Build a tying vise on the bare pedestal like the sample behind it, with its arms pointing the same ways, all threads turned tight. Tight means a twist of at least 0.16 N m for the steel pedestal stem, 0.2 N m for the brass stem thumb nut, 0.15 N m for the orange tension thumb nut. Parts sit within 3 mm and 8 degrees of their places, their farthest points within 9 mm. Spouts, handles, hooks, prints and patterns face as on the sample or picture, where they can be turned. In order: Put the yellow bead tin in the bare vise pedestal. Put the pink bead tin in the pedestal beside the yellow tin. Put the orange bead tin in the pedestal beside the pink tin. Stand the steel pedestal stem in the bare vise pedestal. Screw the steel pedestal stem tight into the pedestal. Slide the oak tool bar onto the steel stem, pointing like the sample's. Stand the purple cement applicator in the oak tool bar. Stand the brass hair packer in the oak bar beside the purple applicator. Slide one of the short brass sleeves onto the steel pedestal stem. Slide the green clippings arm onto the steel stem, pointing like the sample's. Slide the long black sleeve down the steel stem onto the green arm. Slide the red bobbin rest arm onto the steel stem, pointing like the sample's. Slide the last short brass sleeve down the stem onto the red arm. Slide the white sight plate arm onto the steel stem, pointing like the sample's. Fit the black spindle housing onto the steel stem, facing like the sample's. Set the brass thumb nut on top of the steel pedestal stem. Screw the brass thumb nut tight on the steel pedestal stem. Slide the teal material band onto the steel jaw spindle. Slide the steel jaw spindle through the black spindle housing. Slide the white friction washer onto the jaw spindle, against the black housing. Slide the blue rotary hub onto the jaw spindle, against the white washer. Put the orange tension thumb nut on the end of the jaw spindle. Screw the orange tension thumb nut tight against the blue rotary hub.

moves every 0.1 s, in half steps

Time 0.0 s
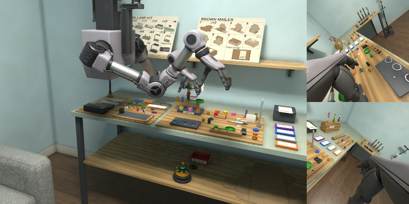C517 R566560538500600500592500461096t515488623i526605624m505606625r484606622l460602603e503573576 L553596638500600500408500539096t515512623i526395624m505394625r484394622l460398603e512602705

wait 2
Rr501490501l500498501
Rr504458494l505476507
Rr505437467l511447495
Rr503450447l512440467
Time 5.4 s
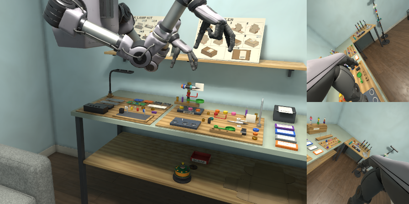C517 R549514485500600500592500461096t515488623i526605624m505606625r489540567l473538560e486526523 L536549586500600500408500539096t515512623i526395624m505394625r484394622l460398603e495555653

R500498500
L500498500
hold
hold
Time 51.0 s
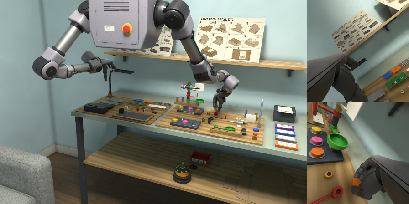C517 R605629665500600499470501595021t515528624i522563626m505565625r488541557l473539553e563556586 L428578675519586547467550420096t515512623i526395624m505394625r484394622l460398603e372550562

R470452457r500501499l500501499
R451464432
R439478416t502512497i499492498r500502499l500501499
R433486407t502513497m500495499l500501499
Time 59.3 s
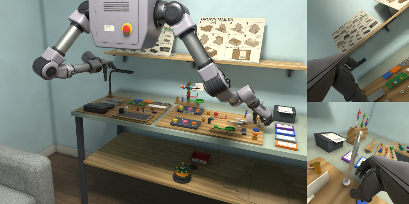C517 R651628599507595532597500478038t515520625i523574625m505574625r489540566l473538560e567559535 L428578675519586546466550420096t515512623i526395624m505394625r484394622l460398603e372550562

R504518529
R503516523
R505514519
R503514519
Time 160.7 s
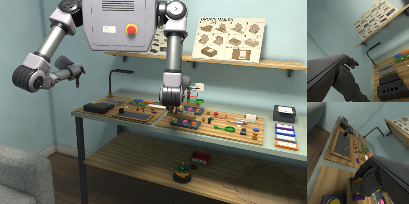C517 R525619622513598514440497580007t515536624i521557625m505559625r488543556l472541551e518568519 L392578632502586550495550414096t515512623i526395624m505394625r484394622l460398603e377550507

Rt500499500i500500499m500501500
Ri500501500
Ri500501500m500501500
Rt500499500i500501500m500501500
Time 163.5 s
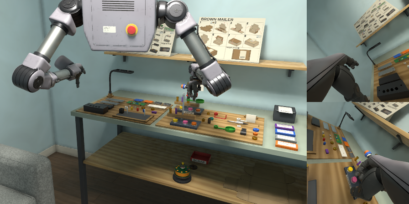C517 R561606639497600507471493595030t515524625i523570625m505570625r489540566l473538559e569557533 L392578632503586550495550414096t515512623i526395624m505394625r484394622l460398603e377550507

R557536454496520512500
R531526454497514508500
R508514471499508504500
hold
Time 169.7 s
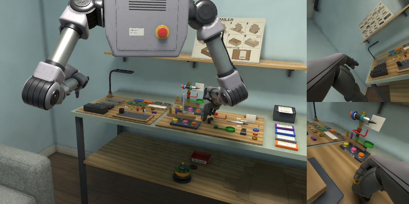C517 R576633624471596502505500600011t515534624i522560626m505560625r489540565l473538558e583564521 L403578582494586550510550414096t515512623i526395624m505394625r484394622l460398603e410550457

Ri500495498r500500497l500500497
Ri500494498m500494498r500500497
Rt501511497r500500497l500500498
Rr500500497l500500498
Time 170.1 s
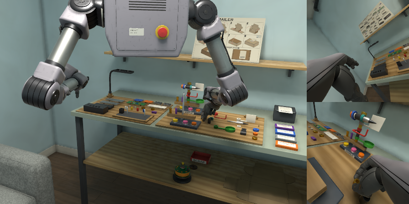C517 R576633624471596502505500600011t515534624i522560625m505560626r489540561l473538555e583564521 L403578582494586550510550414096t515512623i526395624m505394625r484394622l460398603e410550457

R500498500
R500484500r500501497l500501498
R500464500
R498438500500492500500
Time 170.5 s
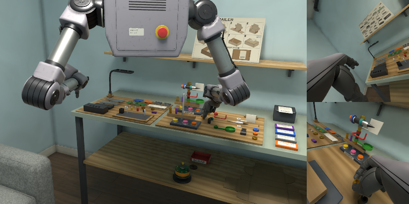C517 R575628624471596502505500600011t515534624i522560625m505560626r488541557l473539553e585563520 L403578582494586550510550414096t515512623i526395624m505394625r484394622l460398603e410550457

R494418499500484500500m500494497r500501498l500501498
R486402498500474500500
R474396496498468500500
R461396492498464500500
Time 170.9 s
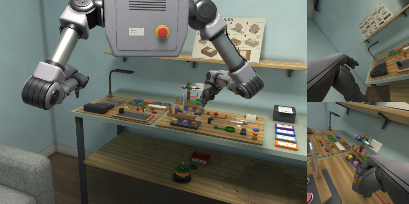C517 R572608623472596496486500599011t515534624i522560625m505560625r488542556l472540551e597555520 L403578582494586550510550414096t515512623i526395624m505394625r484394622l460398603e409550457

R449402489500464502500
R436410485500464502500
R426418483498464502500
R413426483498462502500
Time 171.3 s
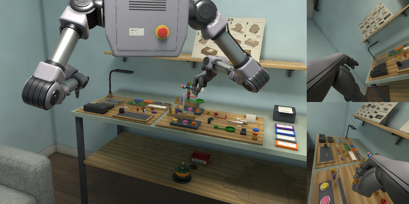C517 R558590619474596489461500592011t515534624i522560625m505560625r488542556l472540551e604550524 L403578582494586550510550414096t515512623i526395624m505394625r484394622l460398603e410550457

R412440481500462502500
R424468483500464502500
R443492488500470502500
R468500495500482502500
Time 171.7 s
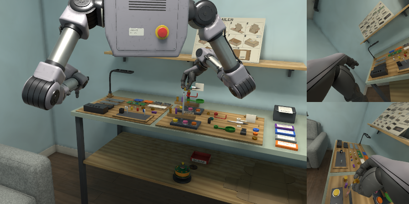C517 R544584616476596483441500581011t515534624i522560625m505560625r488542556l472540551e594558530 L403578582493586550510550414096t515512623i526395624m505394625r484394622l460398603e410550457

hold
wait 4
R500500500
hold
hold
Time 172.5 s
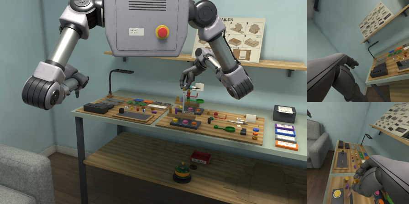C517 R543584616476596483440500580011t515534624i522560625m505560625r488542556l472540551e592559530 L403578582494586550510550414096t515512623i526395624m505394625r484394622l460398603e410550457

R498506498
R496512497
R498518498
R500520498
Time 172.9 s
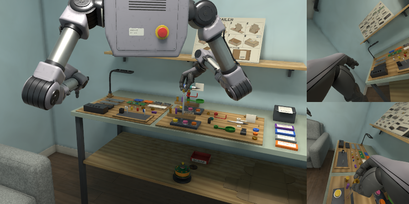C517 R543587616476596483440500580011t515534624i522560625m505560625r488542556l472540551e590560529 L403578582494586550510550414096t515512623i526395624m505394625r484394622l460398603e410550457

R500522500
R498524500
R500528500500500498500
R502536500
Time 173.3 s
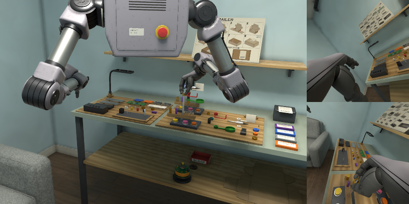C517 R543592616477596483440500580011t515534624i522560625m505560625r488542556l472540551e587562528 L403578582494586550510550414096t515512623i526395624m505394625r484394622l460398603e410550457

R500548500
R500558500
R500564500
R500564500500500500500
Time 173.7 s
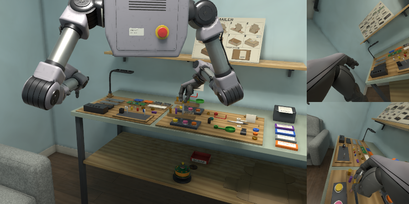C517 R543604616477596482440500580011t515534624i522560625m505560625r488542556l472540551e581566526 L403578582494586550510550414096t515512623i526395624m505394625r484394622l460398603e410550457

R500564500
R500562500
R500552500
R500538500
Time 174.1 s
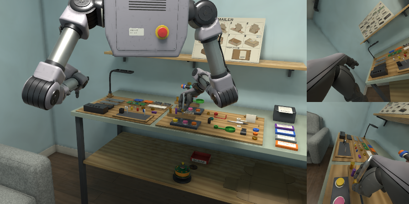C517 R543616616477596482440500580011t515534624i522560625m505560625r488542556l472540551e575568525 L403578582494586550510550414096t515512623i526395624m505394625r484394622l460398603e410550457

R500528500
R500520500
hold
R500504498
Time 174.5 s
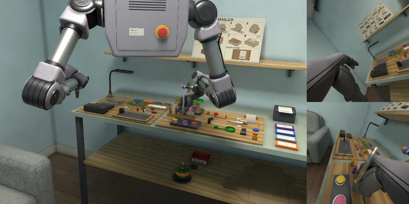C517 R543620616477596482440500580011t515534624i522560625m505560625r488542556l472540551e573569525 L403578582494586550510550414096t515512623i526395624m505394625r484394622l460398603e410550457

hold
hold
R500500500t501508498i500496499m500496499r500501500
Rt500503499i500499499m500499499
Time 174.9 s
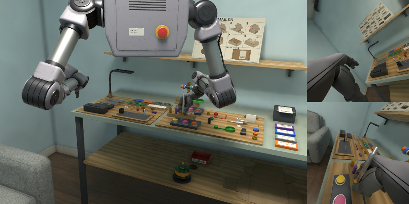C517 R543620616477596482440500580011t515534624i522560625m505560625r488542556l472540551e573569525 L403578582494586550510550414096t515512623i526395624m505394625r484394622l460398603e410550457

Rt500499500i500501500m500501500r500499500
Rr500499500
Rt500499500i500501500
Rt500499500i500501500m500501500
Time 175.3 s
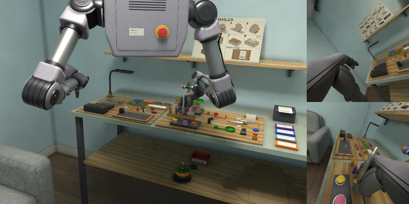C517 R543620615477596482440500580014t515532625i522562625m505562625r488542556l472540551e573569525 L403578582494586550510550414096t515512623i526395624m505394625r484394622l460398603e410550457

Rt500497500i500503500m500503500
Rt500493500i501506500m500507500r500499503l500499502
Rr500499505l500499504
Rr500500507l501498505
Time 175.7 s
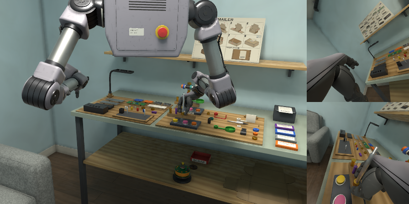C517 R543620615477596482440500580027t514526625i522568625m505568625r489541560l473539554e573569525 L403578582494586550510550414096t515512623i526395624m505394625r484394622l460398603e410550457

Rm500501500r500499506l500499505
Rr500499505l500499504
hold
hold
Rl500500501
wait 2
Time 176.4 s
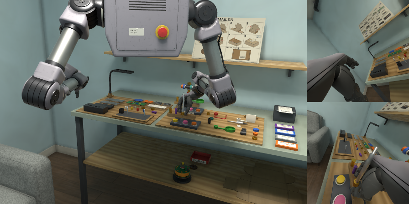C517 R543620615477596482440500580028t514525624i522568625m505569625r489540566l473537560e573569525 L403578582494586550510550414096t515512623i526395624m505394625r484394622l460398603e410550457

hold
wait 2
R500486500t501497500i500503500m500503500
R500470500t501496500i500505500m500504500
R500450500
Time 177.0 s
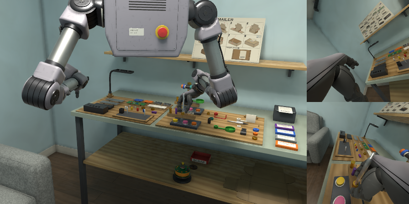C517 R543616615477596482440500580034t515522625i523572625m505572625r489540566l473537560e575568525 L403578582494586550510550414096t515512623i526395624m505394625r484394622l460398603e410550457

R500438500t500498500i500502500
R502428500500502500500
R502426500500506500500
R504428499500512502500
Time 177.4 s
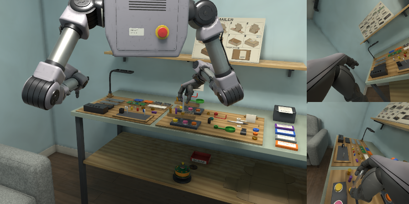C517 R543601615477596483442500582036t515521625i523573625m505573625r489540566l473537560e581566525 L403578582494586550510550414096t515512623i526395624m505394625r484394622l460398603e410550457

R507432497500516502500
R513434494500518500500
R519440493500518500500
R532452488500520500500
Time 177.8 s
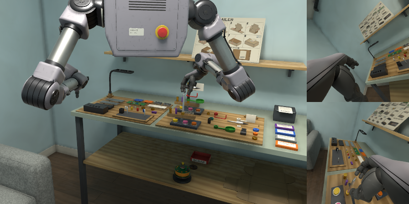C517 R546588614475596487454500589036t515521625i523573625m505573625r489540566l473537560e591560523 L403578582494586550510550414096t515512623i526395624m505394625r484394622l460398603e409550457

R547466483500522500500
R566494475500526500500
R579522471500530502500
R581548469500530502500
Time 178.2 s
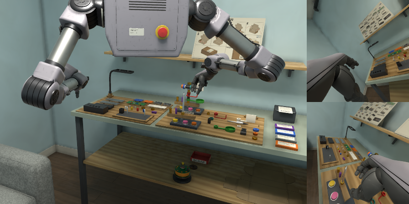C517 R561588609472596492472500596036t515521625i523573625m505573625r489540566l473537560e615537517 L403578582494586550510550414096t515512623i526395624m505394625r484394622l460398603e409550457

R575562472500530502500
R568572474500530500500
R567578473500530500500
R564582475500530500500
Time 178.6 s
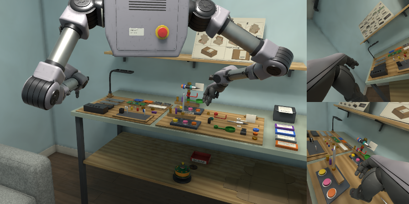C517 R575603604470595498493500600036t515521625i523573625m505573625r489540566l473537560e618529509 L403578582494586550510550414096t515512623i526395624m505394625r484394622l460398603e409550457

R560582476500530498500
R555584480500530498500
R549584481500530500500
R538572485502526500500
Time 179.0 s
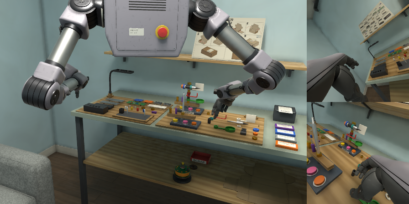C517 R587621600470595504515501599036t515521625i523573625m505573625r489540566l473537560e608540500 L403578582494586550510550414096t515512623i526395624m505394625r484394622l460398603e410550457

R526556490500522498500
R513530494500512498500
R504510499
hold
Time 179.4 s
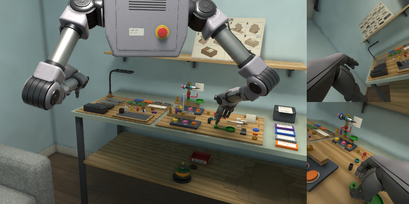C517 R589626599472596506522500598036t515521625i523573625m505573625r489540566l473537560e602546498 L403578582494586550510550414096t515512623i526395624m505394625r484394622l460398603e410550457

hold
hold
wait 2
R498510502500502500500
R496522501
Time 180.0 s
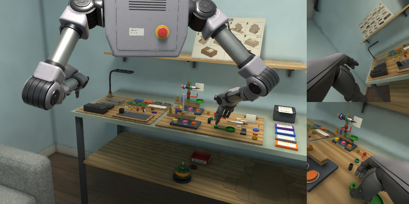C517 R589627599472596507522500597036t515521625i523573625m505573625r489540566l473537560e601547498 L403578582494586550510550414096t515512623i526395624m505394625r484394622l460398603e410550457

R494526499
R496522499
R500518500
R502518500
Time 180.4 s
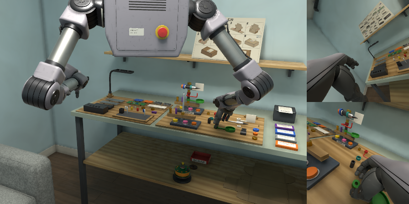C517 R588632599472596507523500597036t515521625i523573625m505573625r489540566l473537560e597551498 L403578582494586550510550414096t515512623i526395624m505394625r484394622l460398603e410550457

hold
R500504500
hold
hold
Rt500503500i500499500m500498500
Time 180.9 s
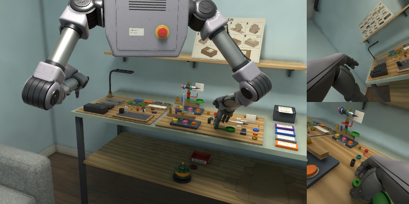C517 R589633599472596507523500597036t515521625i523573625m505573625r489540566l473537560e596552499 L403578582494586550510550414096t515512623i526395624m505394625r484394622l460398603e410550457

Rt500506500i500495500m500495500
Rm500495500
Rt500505500i500495500m500495500
Rt500505500i500495500m500495500
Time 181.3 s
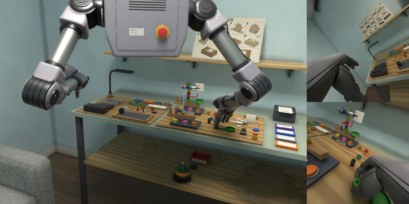C517 R588633599472596507523500597024t515528625i522567625m505567625r489540566l473537560e596552499 L403578582494586550510550414096t515512623i526395624m505394625r484394622l460398603e410550457

Ri500495500m500495500
Rt500504500i500495500m500495500
Rt500499500i500495500m500499500
Ri500495500
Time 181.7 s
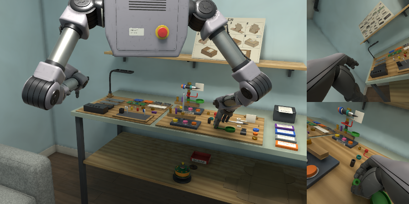C517 R589633599472596507523500597020t515528625i522562626m505564626r489540566l473537560e596551499 L403578582494586550510550414096t515512623i526395624m505394625r484394622l460398603e410550457

Rt500507498i500498499m500496498
Rt501514497i500497499m500494498r500501498l500500498
Rt501512497i500499499m500496498r500500497
Rt501511497i500497499m500495498r500500497l500500497
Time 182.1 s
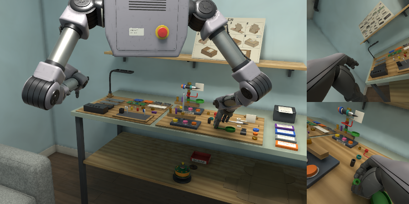C517 R588633599472596507523500597017t515530624i522562625m505563625r489540563l473537558e596551499 L403578582494586550510550414096t515512623i526395624m505394625r484394622l460398603e410550457

Rt501511497i500496498m500494498r500500497
Ri500495498r500500497l500500498
Rr500500497l500500498
Rr500501497l500500498
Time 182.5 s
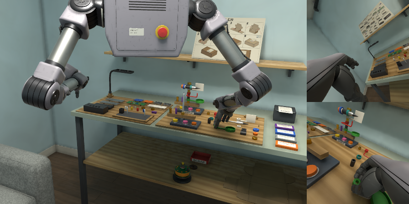C517 R588633599472596507523500597017t515531624i522562625m505563626r489540560l473537555e596551499 L403578582494586550510550414096t515512623i526395624m505394625r484394622l460398603e410550457

R500496500
R500482500r500501498l500501498
R498464500
R489442505r500501498l500501498
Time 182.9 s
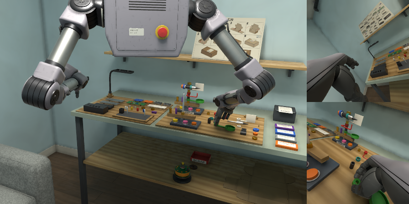C517 R588628599472596507523500597017t515531624i522562625m505563626r488541557l473538553e599549498 L403578582494586550510550414096t515512623i526395624m505394625r484394622l460398603e410550457

R474424510
R455414518
R442410522t501512497i500495499m500492497r500501499l500501499
R434412525t501514496i500494499
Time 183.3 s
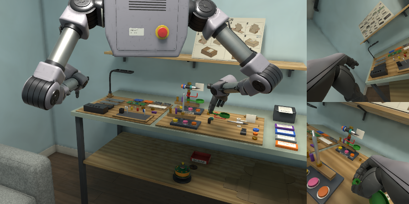C517 R578610603472596507523500597017t515531624i522562625m505563626r488543556l472539552e605543498 L403578582494586550510550414096t515512623i526395624m505394625r484394622l460398603e410550457

R432414526l500501499
R427414528l500501499
R429418528
R425422528m500491497
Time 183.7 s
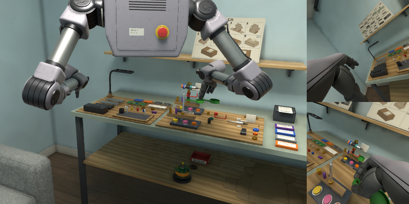C517 R564592608472596507523500597017t515531624i522562625m505563626r488543555l472540550e598551502 L403578582493586550510550414096t515512623i526395624m505394625r484394622l460398603e410550457

R421424529
R415434532
R414450534
R432488526
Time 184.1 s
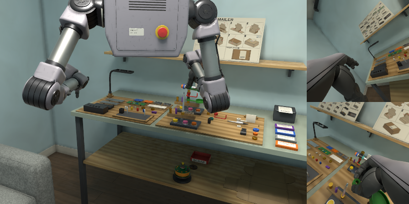C517 R546580615471596507523499597016t515531624i522562625m505563626r488543555l472540550e564571514 L403578582493586550510550414096t515512623i526395624m505394625r484394622l460398603e410551457

R455522516
R481528503
hold
R500502500
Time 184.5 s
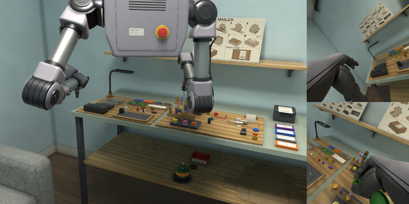C517 R542584616472596507523500597016t515531624i522562625m505563626r488543555l472540550e549573516 L403578582493586550510550414096t515512623i526395624m505394625r484394622l460398603e410550457

hold
hold
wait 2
R500506500499498494500
R500514500497498492500
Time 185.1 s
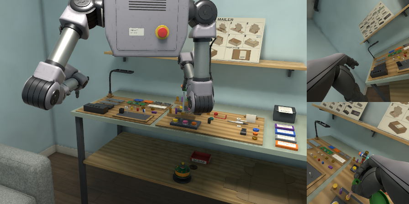C517 R543584616473596506522500598016t515531624i522562625m505563626r488543555l472540550e548573516 L403578582494586550510550414096t515512623i526395624m505394625r484394622l460398603e410550457

R498520500497498493500
R500522498
R500522498
R500524500
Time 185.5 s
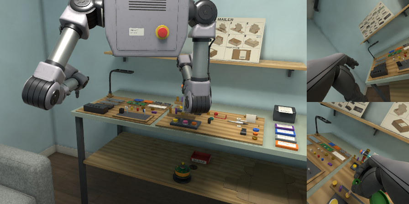C517 R543589616476597505521501598016t515531624i522562625m505563626r488543555l472540550e546573515 L403578582494586550510550414096t515512623i526395624m505394625r484394622l460398603e410550457

R500532500
R500542500
R500554500
R500562500
